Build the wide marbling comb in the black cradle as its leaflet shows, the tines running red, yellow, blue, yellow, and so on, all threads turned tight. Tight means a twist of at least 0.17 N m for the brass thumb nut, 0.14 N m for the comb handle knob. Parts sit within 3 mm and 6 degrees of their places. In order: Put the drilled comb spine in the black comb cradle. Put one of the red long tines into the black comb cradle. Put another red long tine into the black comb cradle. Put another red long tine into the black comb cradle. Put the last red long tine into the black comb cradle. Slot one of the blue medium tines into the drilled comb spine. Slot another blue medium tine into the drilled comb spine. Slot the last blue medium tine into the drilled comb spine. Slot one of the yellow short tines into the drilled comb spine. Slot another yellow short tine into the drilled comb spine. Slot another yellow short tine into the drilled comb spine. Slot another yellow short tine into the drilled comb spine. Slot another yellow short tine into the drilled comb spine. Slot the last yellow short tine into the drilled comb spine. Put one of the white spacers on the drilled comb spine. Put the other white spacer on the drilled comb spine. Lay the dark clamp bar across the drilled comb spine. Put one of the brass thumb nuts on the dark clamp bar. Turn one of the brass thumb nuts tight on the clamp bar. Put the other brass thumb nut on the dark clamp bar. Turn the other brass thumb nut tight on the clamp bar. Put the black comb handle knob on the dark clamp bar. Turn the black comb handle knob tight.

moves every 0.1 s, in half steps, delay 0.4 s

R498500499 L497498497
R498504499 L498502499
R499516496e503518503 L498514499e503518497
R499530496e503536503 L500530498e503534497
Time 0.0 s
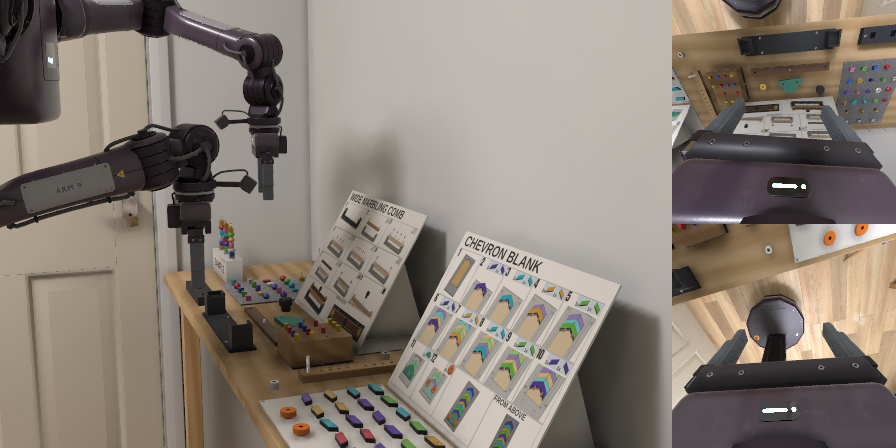C510 R445576590500600500517500401110e368541546 L465556689500600500483500599110e403459719

R498542499e503544503 L499544496e505544497
R500552498e502542500 L499550496e505548497
R500548498e502540501 L498546499e503546497
R498540499e502540501 L498538499e503540497
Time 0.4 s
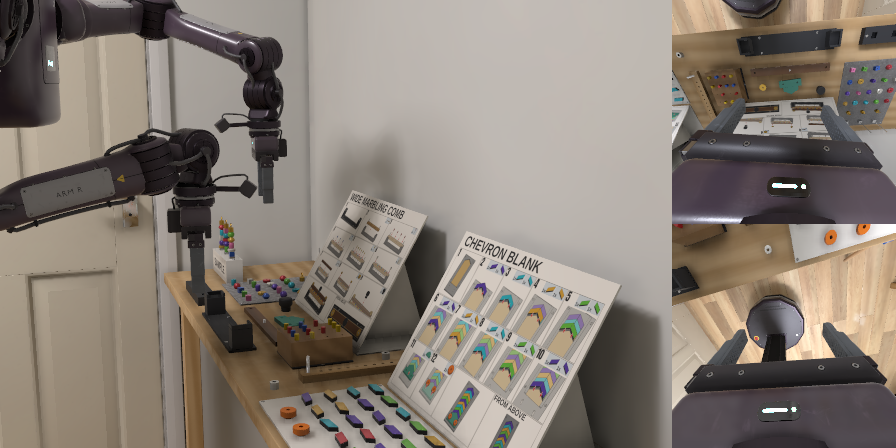C510 R445580589500600500517500401110e368545546 L465560689500600500483500599110e403463719

R498536499e503540503 L497536497e503540497
R497536497e503540503 L497534497e503540497
R497536497e503540503 L497536497e503540497
R500532498e505540503 L498532499e503538497
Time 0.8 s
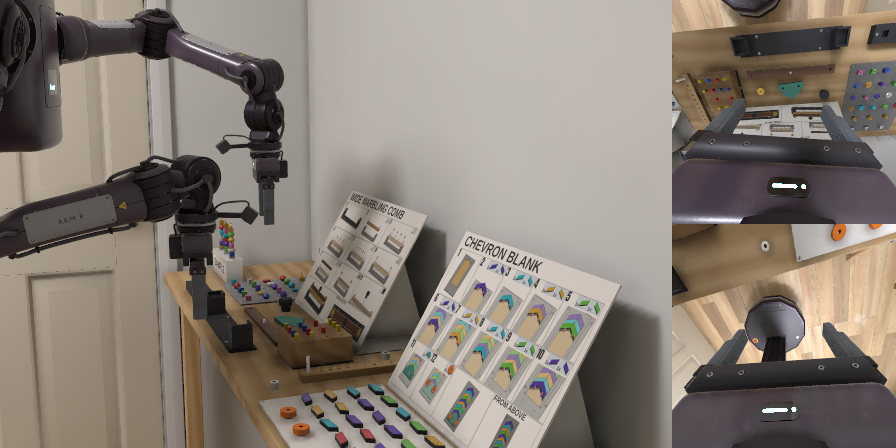C510 R445592590500600500517500401110e368554545 L465571689500600500483500599110e403473719

R500520498e505534505 L498520499e501528498
hold
hold
hold
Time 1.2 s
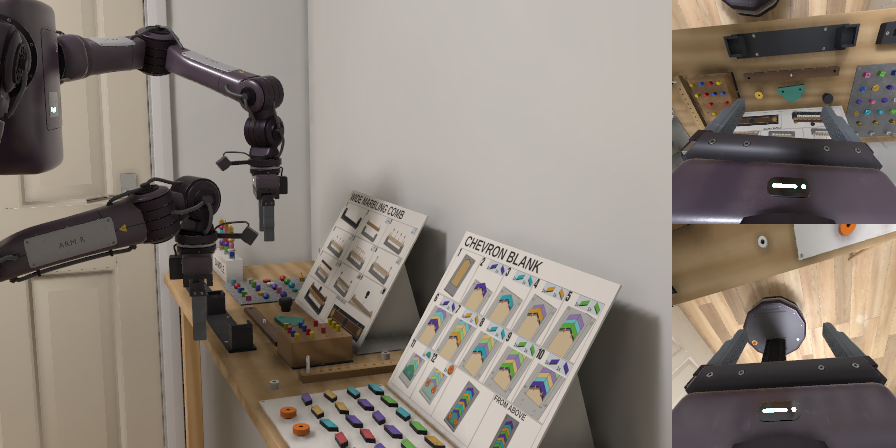C510 R445599590500600500517500401110e368563545 L465579689500600500483500599110e403481719

hold
hold
B501498500
B506491500
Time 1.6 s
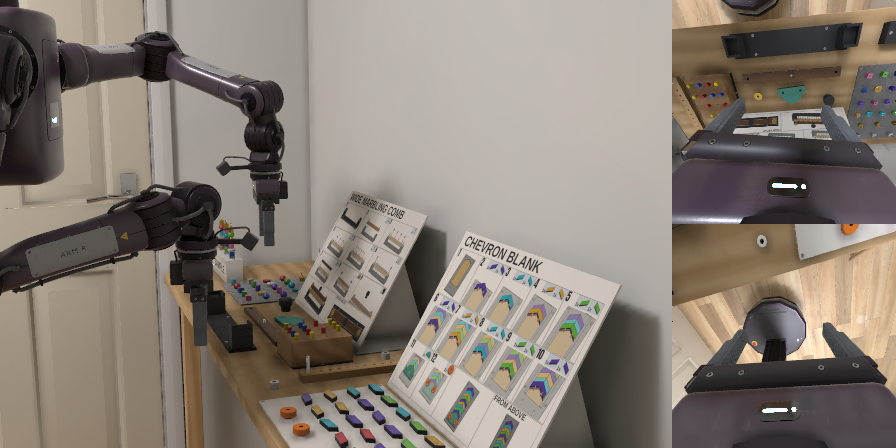C510 R445599590500600500517500401110e368565546 L465579689500600500483500599110e403483719

B513480500
L504498491 B520469500
B525460500
B529454500
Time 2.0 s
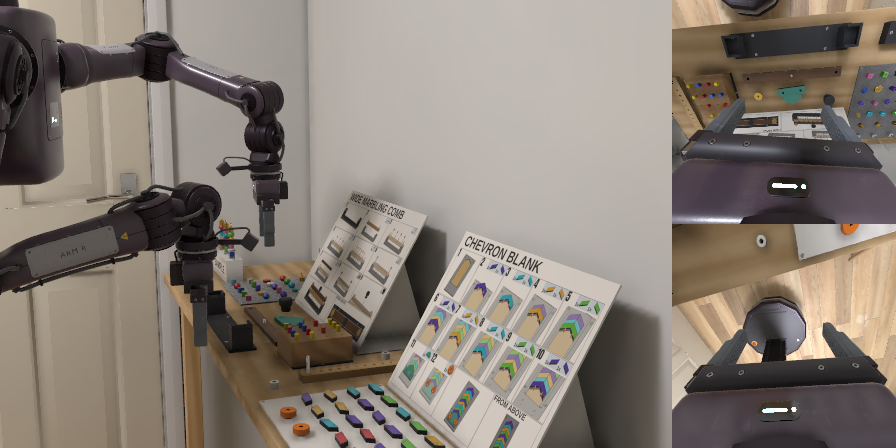C510 R446599588501600499517499401110e369565544 L466579688500600499483501599110e404483718

B532450500
B533449500
B532450501
B529454501
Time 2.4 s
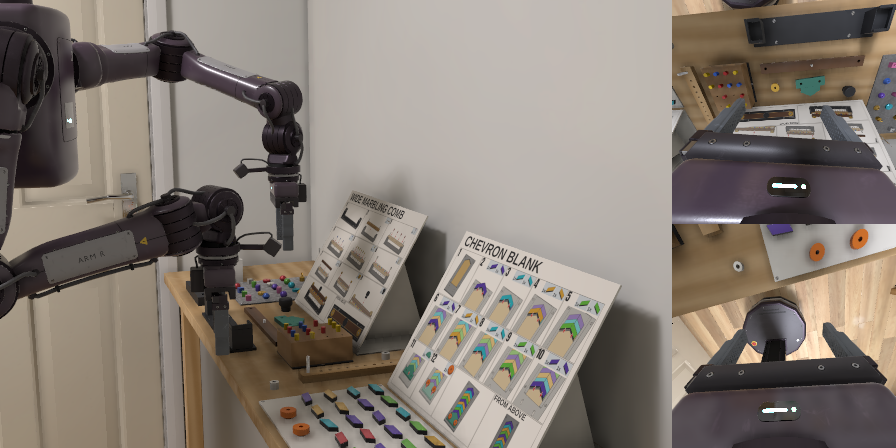C510 R460600573500600500517500401110e383565530 L480579673500600500483500599110e419483703

B525460500
B520469499
B514478500
B507489500
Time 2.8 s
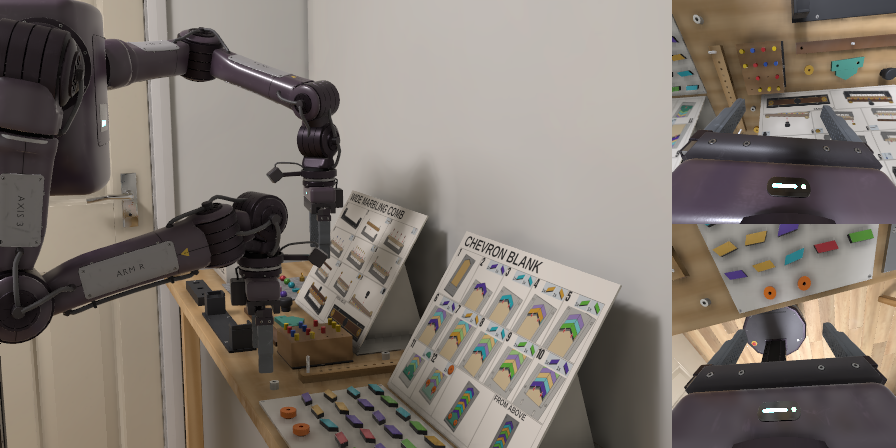C510 R480600552500600500517500401110e401565510 L499579651500600500483500599110e435483684

hold
hold
hold
hold
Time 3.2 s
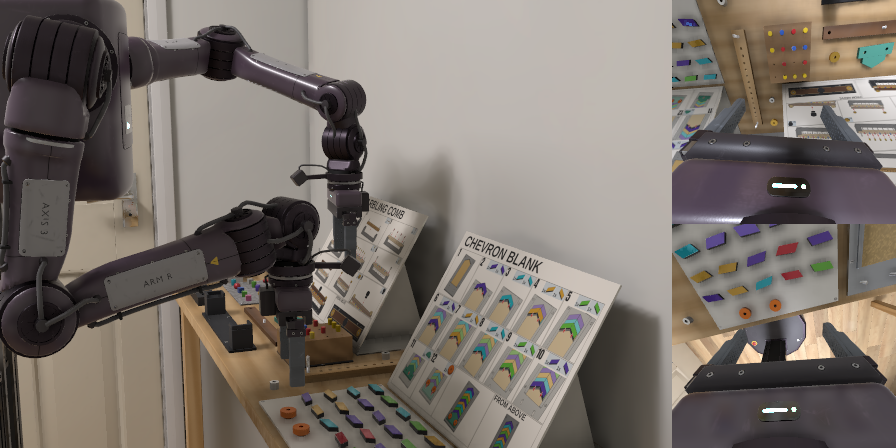C510 R486600544500600500517500401110e409565501 L506579644500600500483500599110e443483675

hold
hold
hold
hold
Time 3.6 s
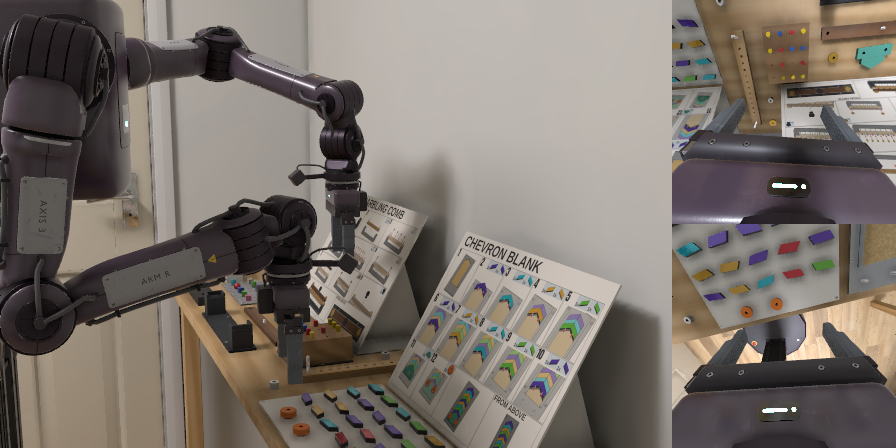C510 R485599546500600500517500401110e408565501 L505579645500600500483500599110e443483675

hold
L497500497500500500460
L498508486500498500460
L497522472500496500460
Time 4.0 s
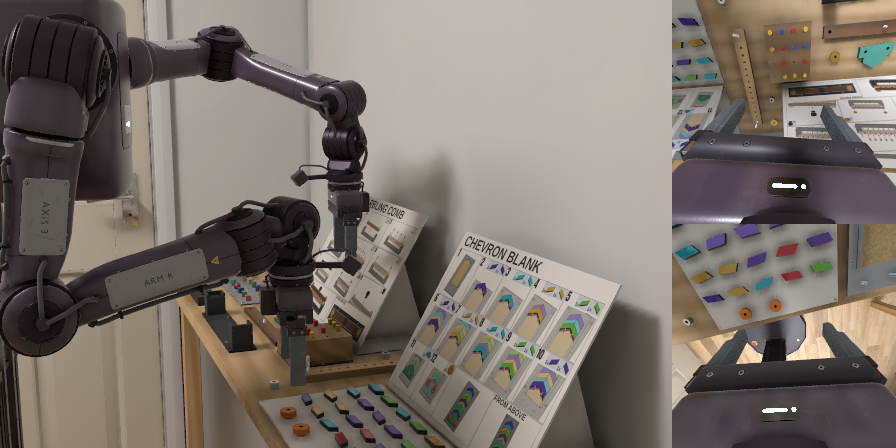C510 R486599545500600500517500401110e409565501 L505579645500600500483500599110e444483675

L494540452500494500500
L490556435500490500460
L490566426502488500462
L490568426501490498500
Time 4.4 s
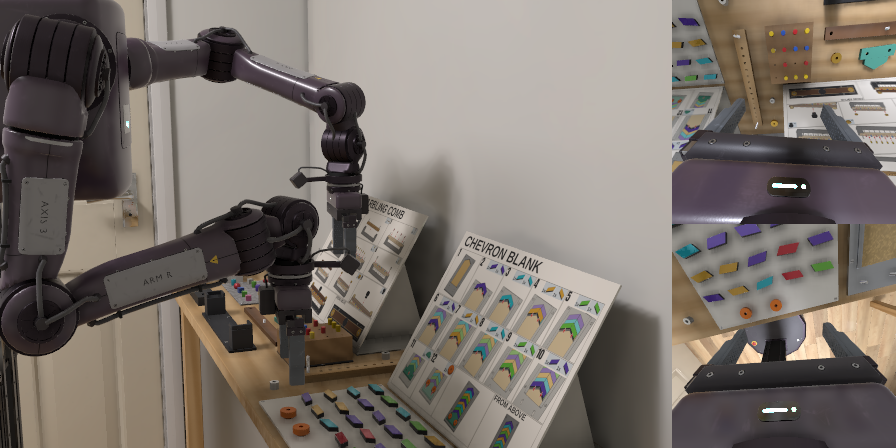C510 R486600545500600500517500401110e409565501 L505582642500600500482500598098e445484674

L490566428500488498500e540538461
L491564434500488498500
L492560452
L496552474500498500500
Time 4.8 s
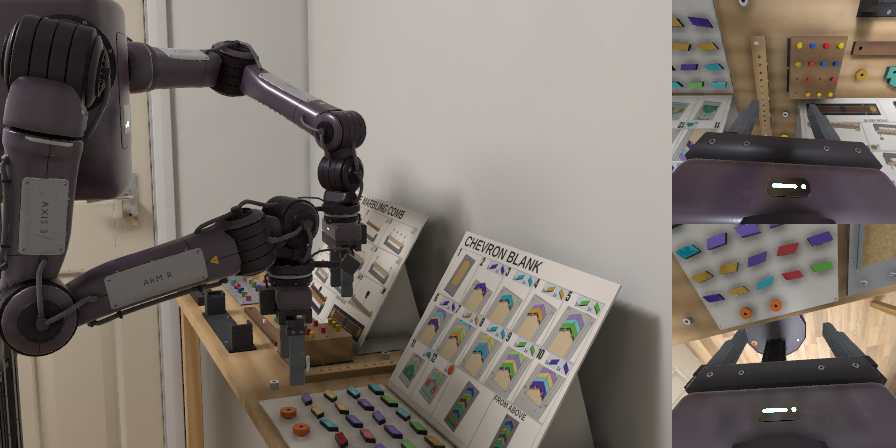C510 R486600545500600500517500401110e409565501 L503596627500600500474500597066e452492668

L498538490
L497522497
L498508500
hold
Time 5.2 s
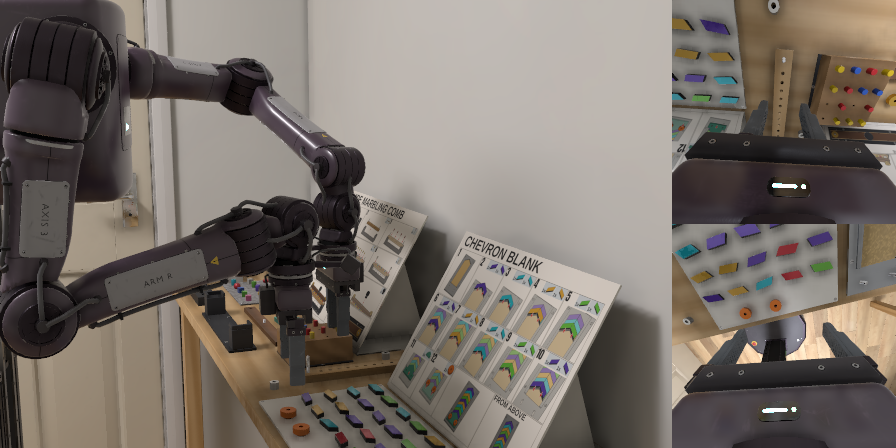C510 R486599545500600500517500401110e409565501 L502611616500600500468499595045e458500661

L498500499
hold
hold
hold
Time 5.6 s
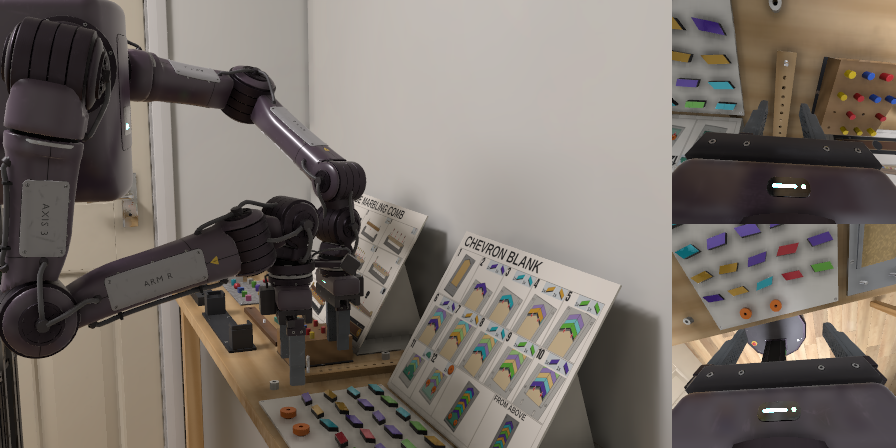C510 R486599545500600500517500401110e409565501 L502613616500600500468500595045e459502660

hold
hold
L497496497
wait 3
L507506502
L518516506
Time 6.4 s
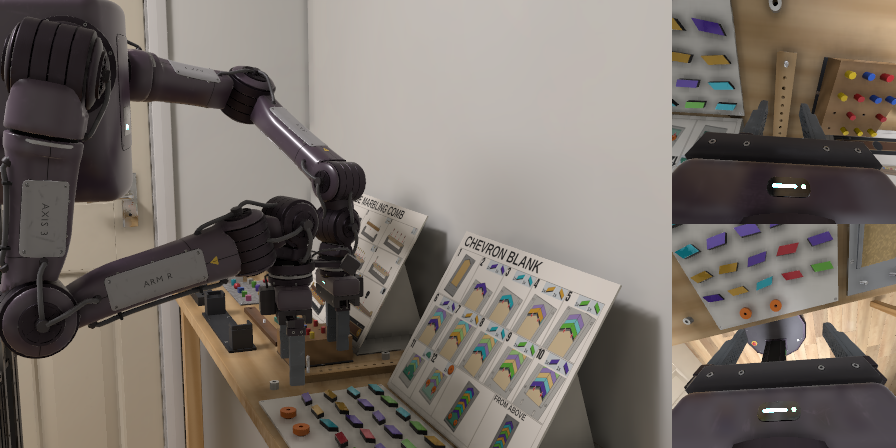C510 R486600545500600500517500401110e409565501 L502613616500600500469500595045e458502660

L533528508
L542538510e518520465
L531542509500500498500e514522467
L516540506e512524472
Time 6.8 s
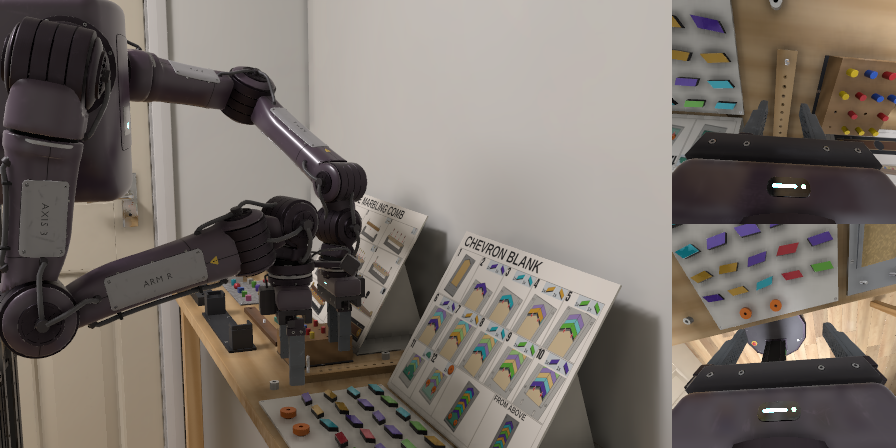C510 R485599545500600500517500401110e409565501 L504615617500600500468500595045e459503659

L505530503
L500516500
L498506499
L498502499500500500500
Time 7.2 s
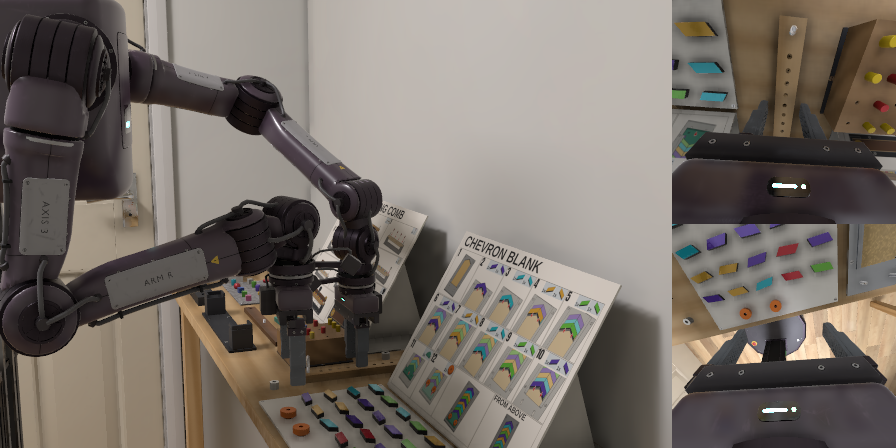C510 R486600545500600500517500401110e409564501 L511625619500600500468500595045e462508652

hold
L498498499500500500460
L498496499500500500460
L498496500500500500460
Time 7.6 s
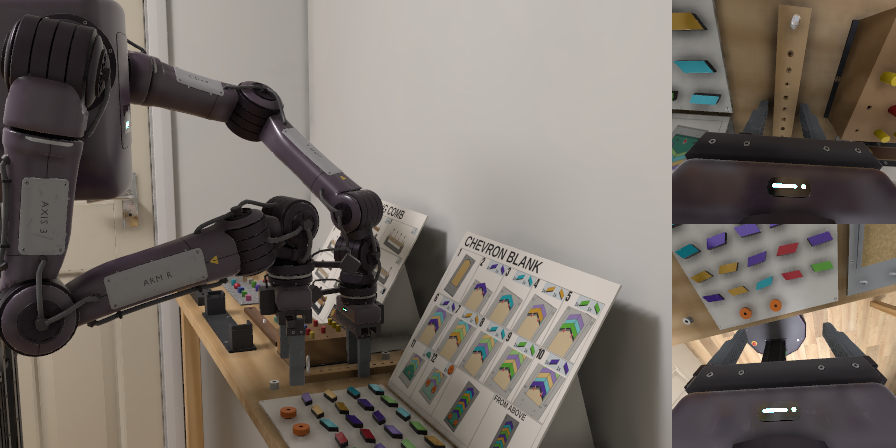C510 R485600545500600500517500401110e409565501 L511627619500600500468500595045e462510651

hold
L498500499500500500468
hold
hold
hold
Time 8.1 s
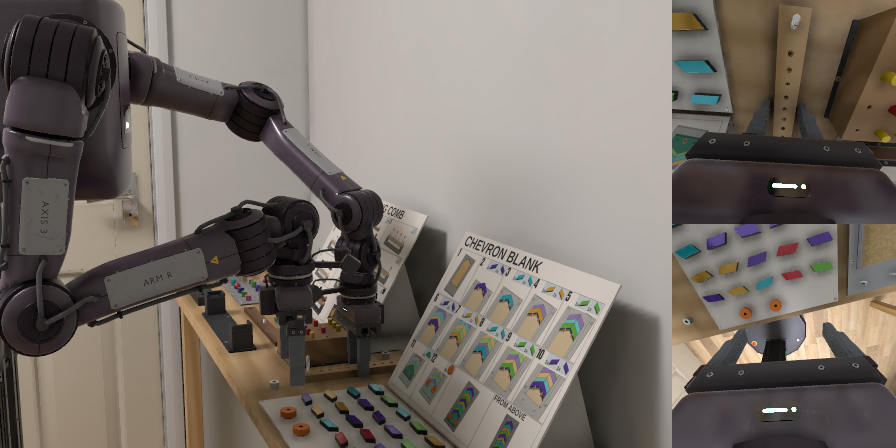C510 R486600545500600500517500401110e409565501 L511627619500600500469500595030e462510651

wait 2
L498484499
L498464499
L500438498
L498420500
L493424506e492456525
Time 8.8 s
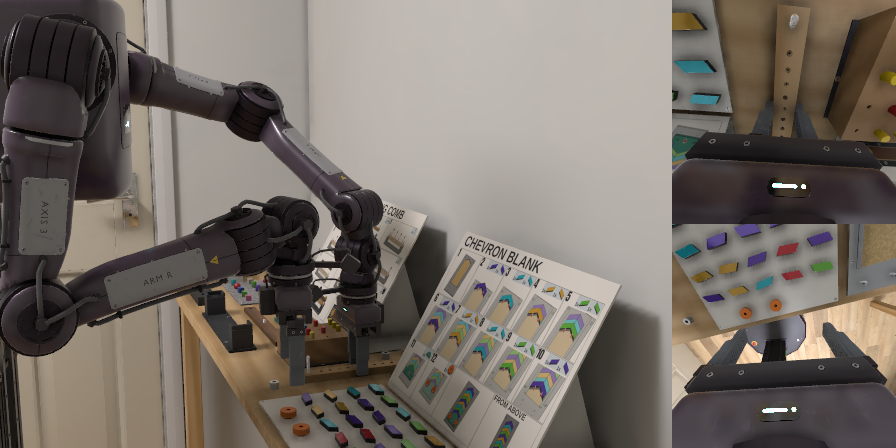C510 R486600545500600500517500401110e409565501 L511626619500600500469500595030e462509651

L486442510500502500500e489464523
L478466520500512500500e486476524
L471484530500522500500
L457494542500530500500
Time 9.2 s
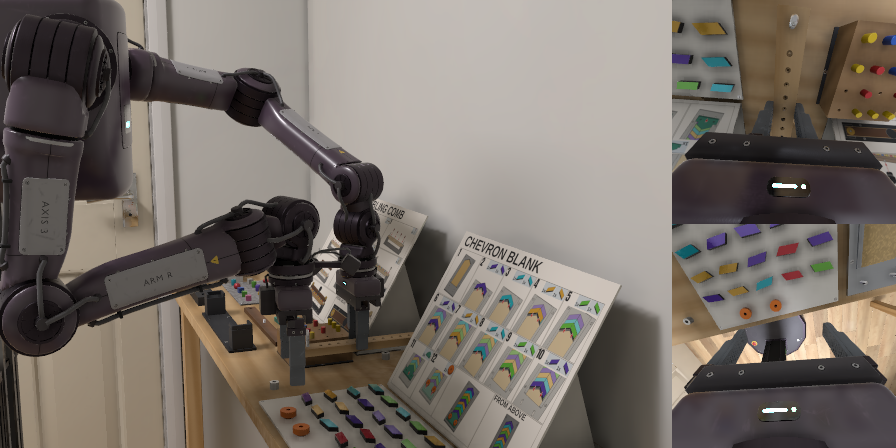C510 R485600545500600500517500401110e409565501 L510609620501600500469501595030e460501657

L447496553500534500500
L442498556500534500500
L440498557500534500500
L442496556500534500500
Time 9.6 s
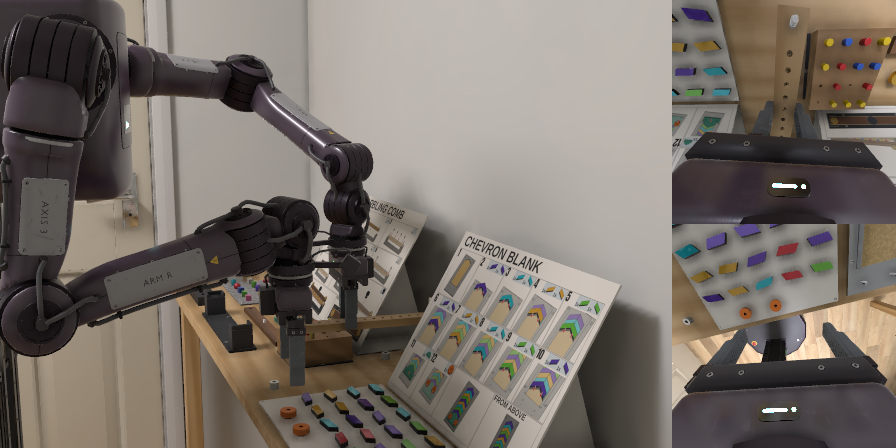C510 R486600545500600500517500401110e409565501 L503606628500600500487501599030e455496665

L444496556502534500500e440500540
L444498556502534500500
L442498556500534500500e434504533
L444496556500534500500e433502529
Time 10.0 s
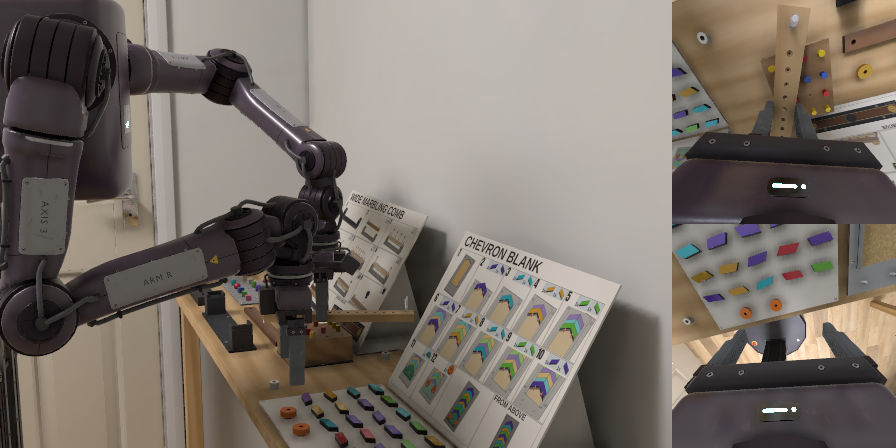C510 R485599545500600500517500401110e409565501 L492606639500600499511501599030e443493676

L442496556502534500500
L444496556502534500500e427500523
L444498556500534500500e426502519
L442498556500536500500
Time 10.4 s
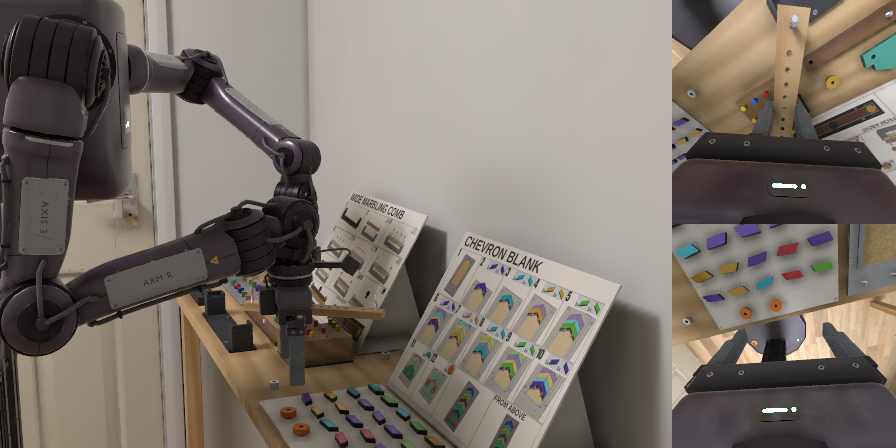C510 R485600545500600500517500401110e409565501 L479606653500600499537501593030e427493684

L442496556500536500500
L444496556500534500500
L444498556502534500500
L444498556502534500500
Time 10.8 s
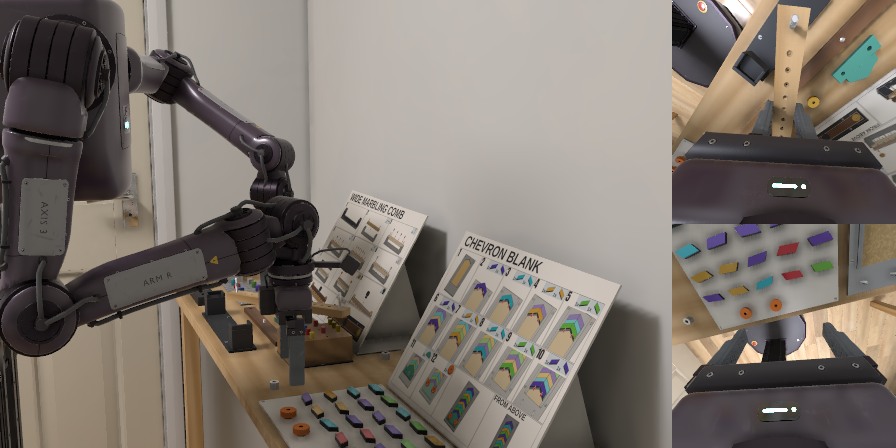C510 R486600545500600500517500401110e409565501 L465605668500600499563500577030e410493689

L443496554500534500500
L445496551500534500500
L450498548502532500500
L462498537502528500500
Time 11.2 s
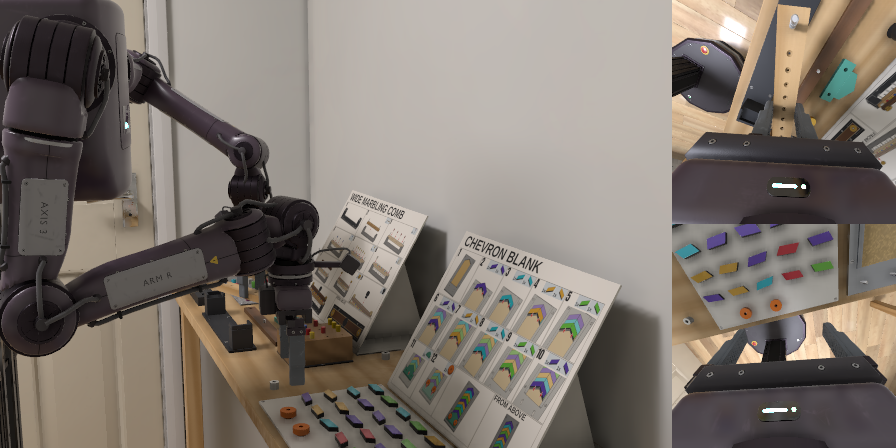C510 R485600545500600500517500401110e409565501 L455605679500600500579500561030e394493689

L473500525500524500500
L479510522500514500500
L480520519500506500500
L486522510
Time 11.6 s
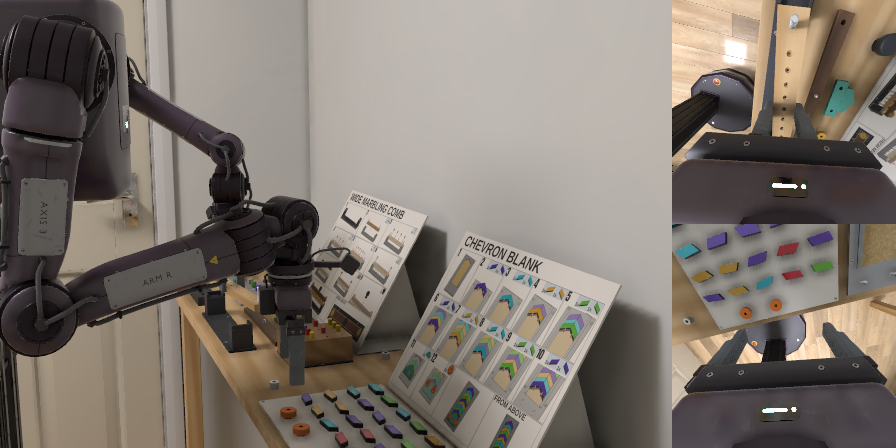C510 R485599545500600500517500401110e409565502 L444605690500600500592500540030e383493687

L494516501
L498508499
hold
hold
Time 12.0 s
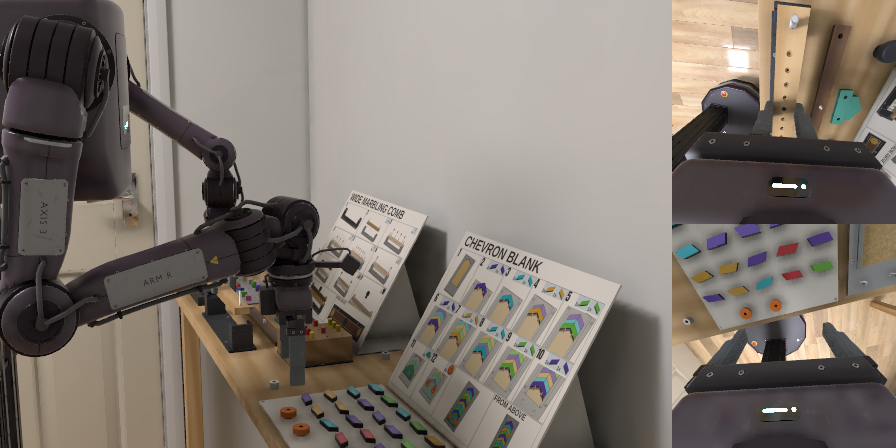C510 R486600545500600500517500401110e409565502 L440609694500600499594500533030e383493687

hold
hold
hold
hold
L499498496
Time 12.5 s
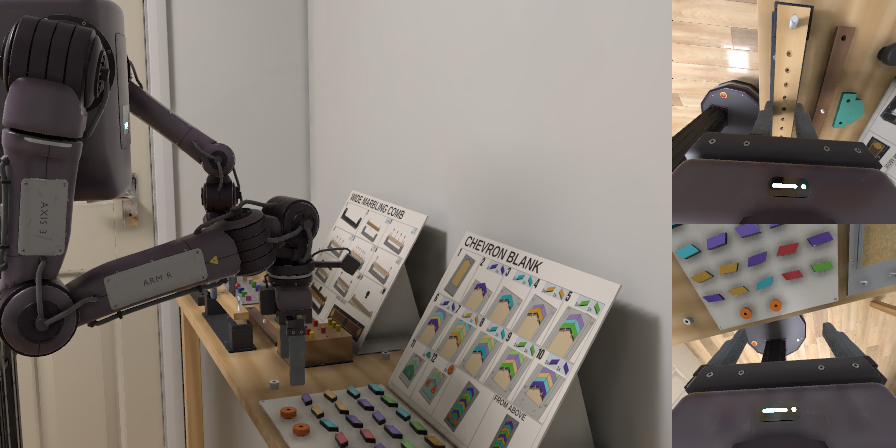C510 R486600545500600500517500401110e409565502 L440611694500600499594500533030e383493687

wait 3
L501496496503502489500
L503496495507502478500
L499498496508500473500
L497500497506500476500
L500502498502500485500
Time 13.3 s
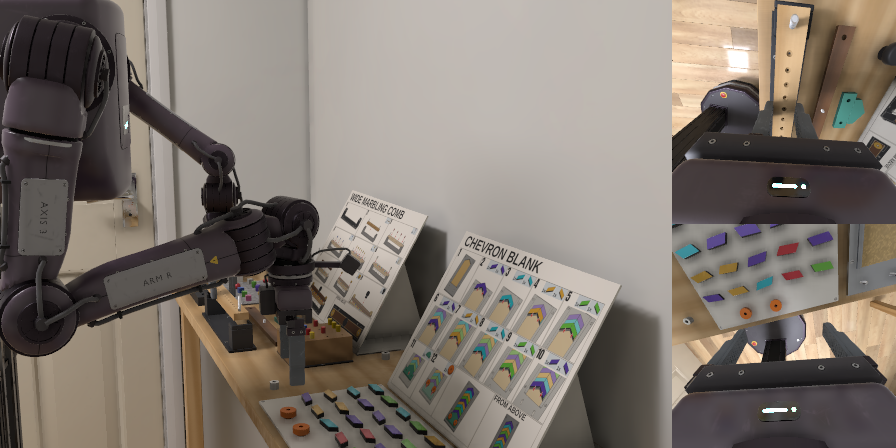C510 R486600545500600500517500401110e409565502 L441611694501600500595499533030e381493687

L500504500
L500504502
L499500502
L496498501502500501500e507494504
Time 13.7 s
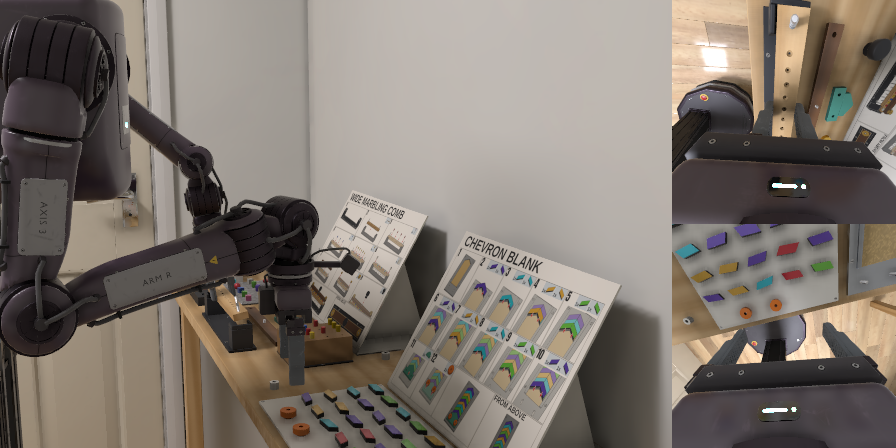C510 R485599545500600500517500401110e409565502 L440611693519598504593481532030e372492684

L496500499504500501500e514494505
L495500495e509494504
L494498493500498502500e509496502
L497500495497500511500
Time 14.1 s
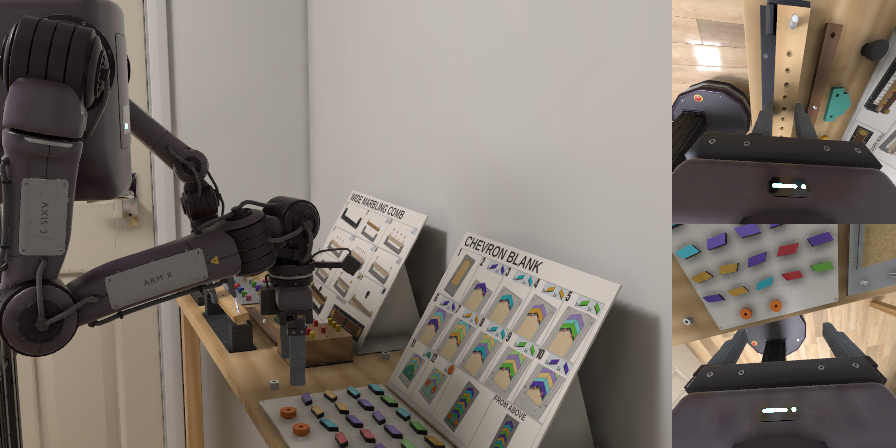C510 R486599545500600500517500401110e409565502 L441612694519598505593480532030e373491684

L499502496493500520500
L499504496492500525500
L501506496493500522500
L501506496495500514500
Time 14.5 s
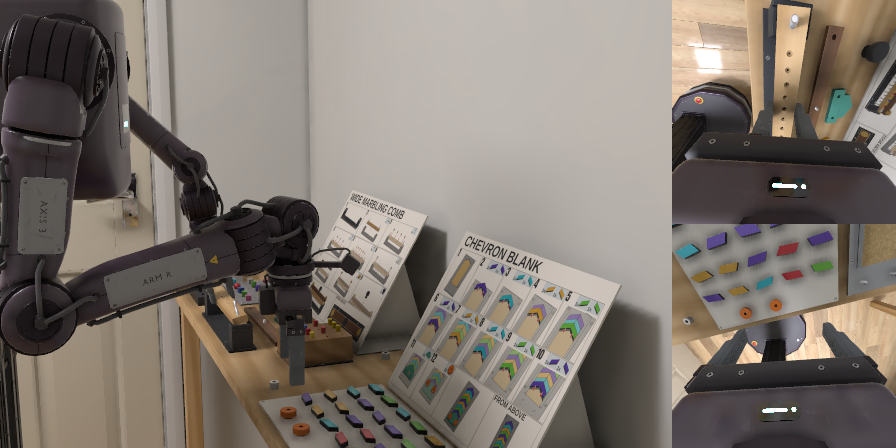C510 R485599545500600500517500401110e409564501 L440613694517598506593482532030e376491685

L501504496499500504514
hold
L499498496
hold
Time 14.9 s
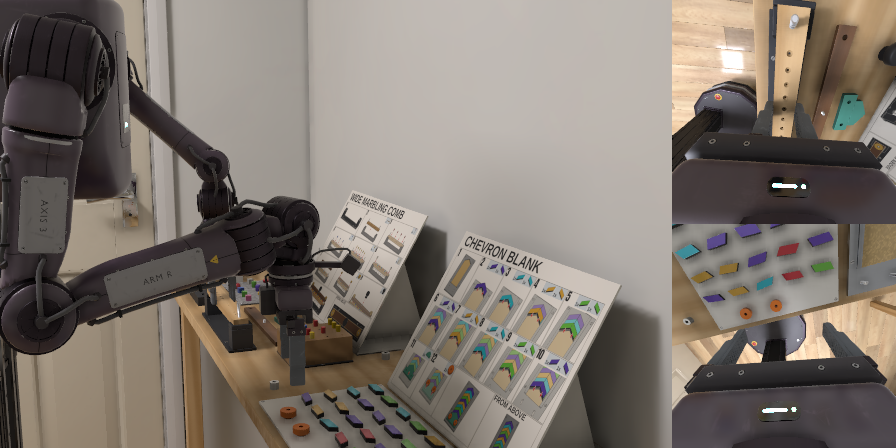C510 R486600545500600500517500401110e409564501 L440615694500600500595500533030e387493688

hold
hold
hold
hold
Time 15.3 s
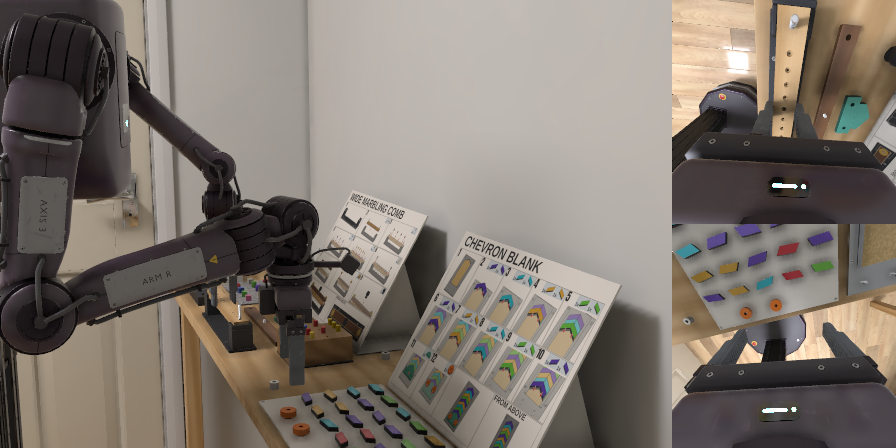C510 R485600545500600500517500401110e409564501 L440615694500600500594500533036e388493688

hold
hold
L498498499
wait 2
L498482499
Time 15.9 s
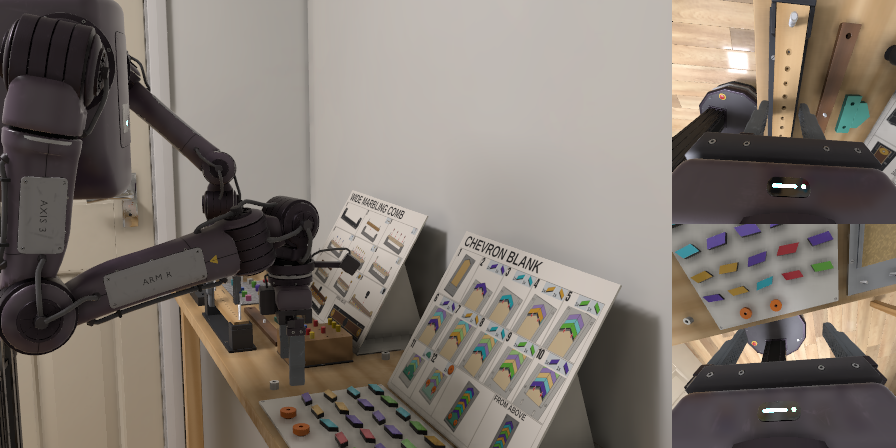C510 R486600545500600500517500401110e409564501 L441615694500600500595500533044e388493688

L499464496
L509442487
L522430474500500500476
L542442452
L557464434
L568480425
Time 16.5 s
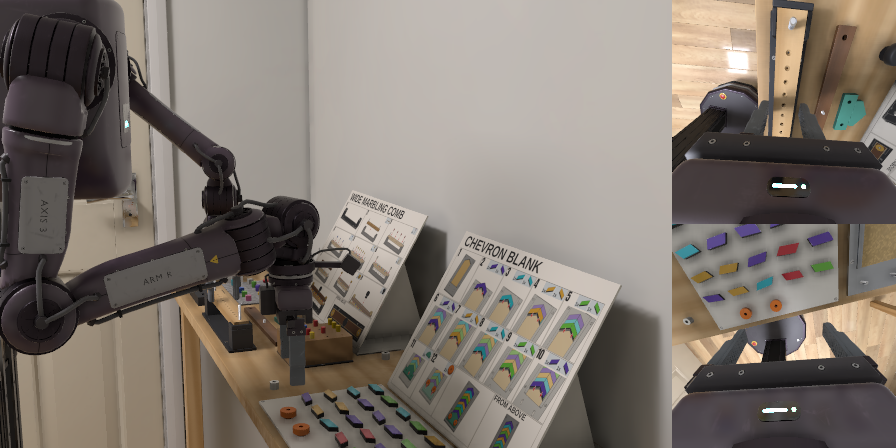C510 R486600545500600500517500401110e409564501 L441608693500600500595500533044e383492687

L570486425
L565486424
L563484424
L565486424
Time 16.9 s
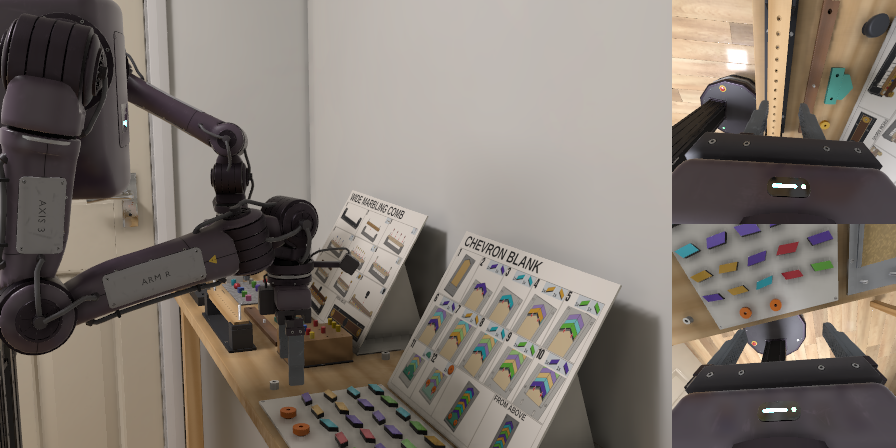C510 R485600545500600500517500401110e409564501 L451599682500600500595500533038e390492689

L567486423e593502491
L567486423e593500485
L568484425e588502480
L564486428e582504475
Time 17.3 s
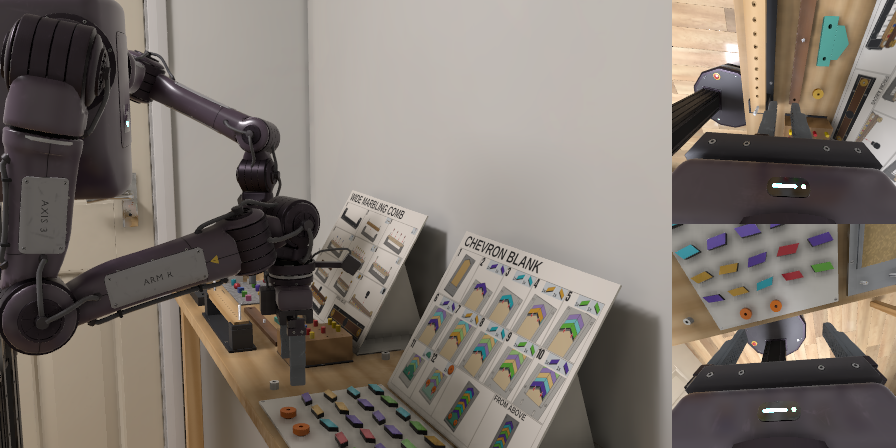C510 R486600545500600500517500401110e409564501 L466596666500600500595500533020e407494689

L559486431e581498469
L549490442
L538494455
L522502472
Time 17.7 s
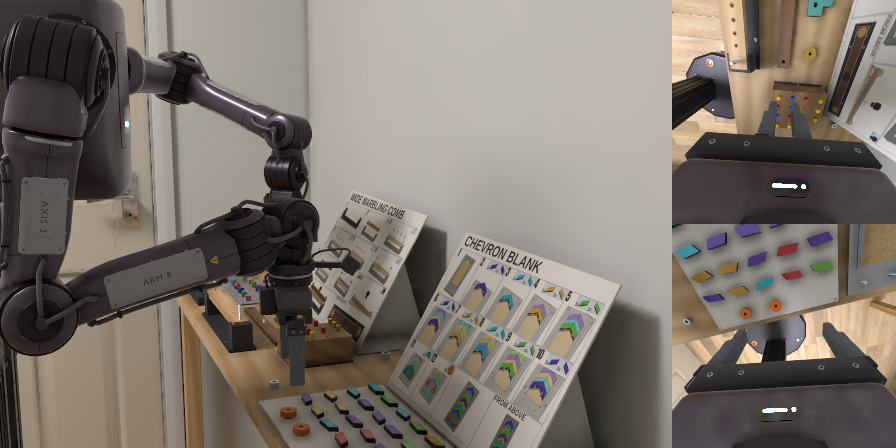C510 R486600545500600500517500401110e409565501 L481593649500600500595500533020e427494684

L509508487
L501506496
L497502497500500498500
hold
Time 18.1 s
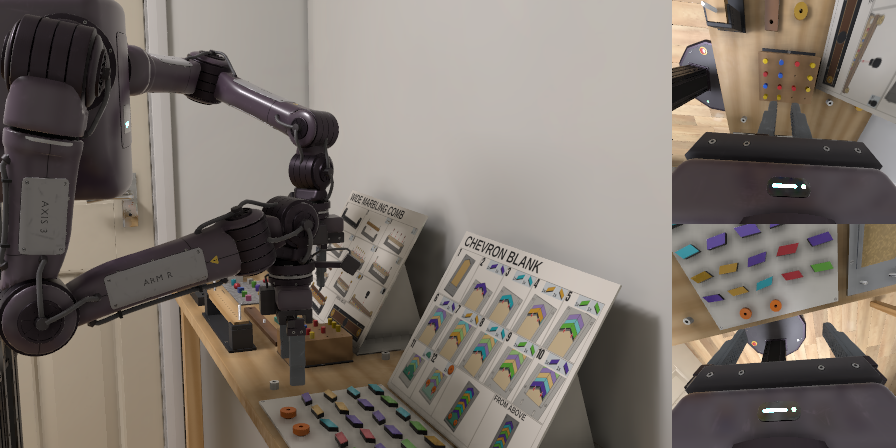C510 R486600545500600500517500401110e409564501 L492592637500600500595500533020e439494678

L500498498
hold
hold
hold
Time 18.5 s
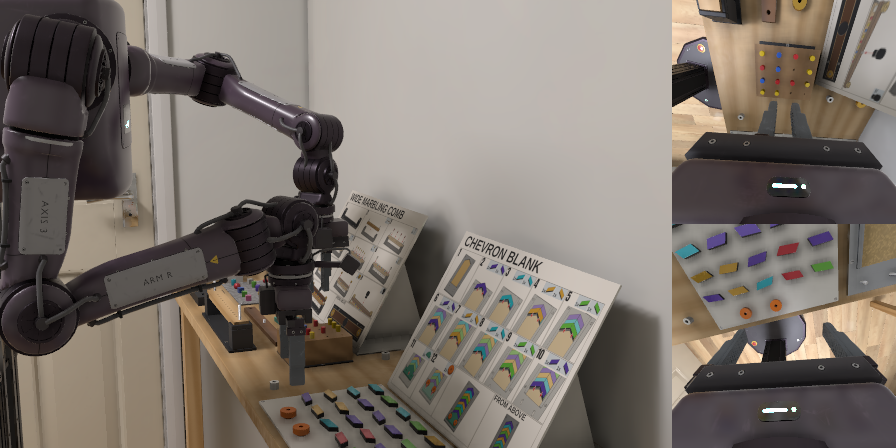C510 R485600545500600500517500401110e409564501 L492594637500600500594500533020e439495678

L488506501
L475518508
L457534517
L444544523
L447548520
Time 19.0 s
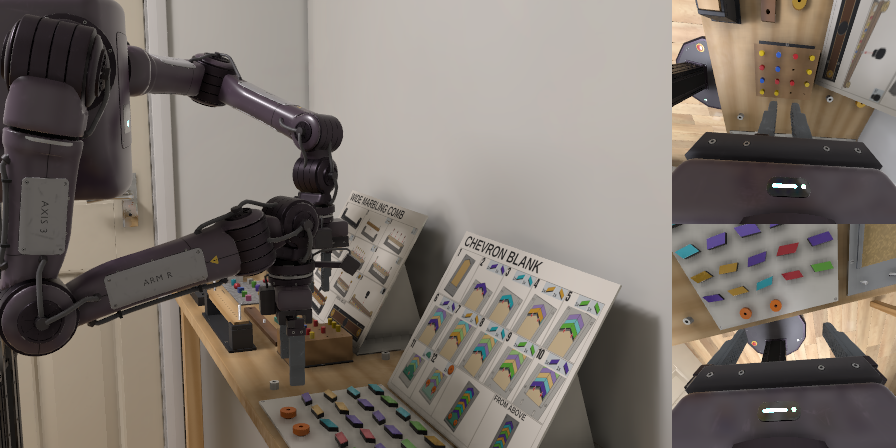C510 R486600545500600500517500401110e409564501 L492594637501600500595500533020e438495679

L462546514
L479546505
L492544500
L498534499
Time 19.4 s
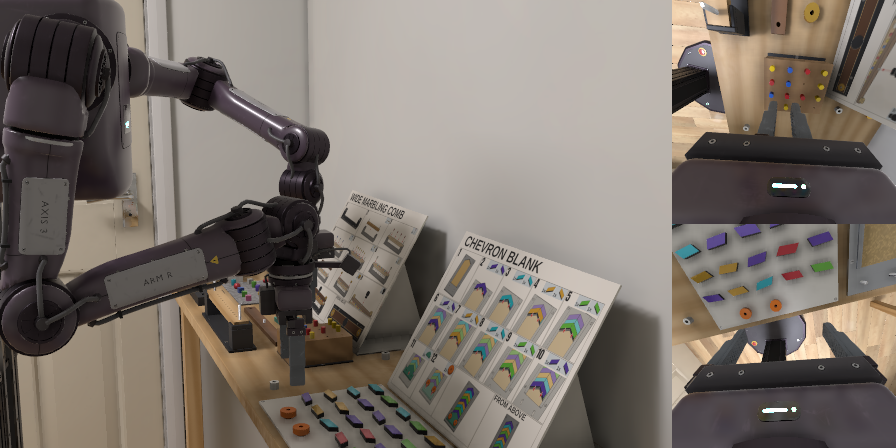C510 R485599545500600500517500401110e409564501 L482603642500600500594500533020e431498682

L498520499
L498508499
hold
hold
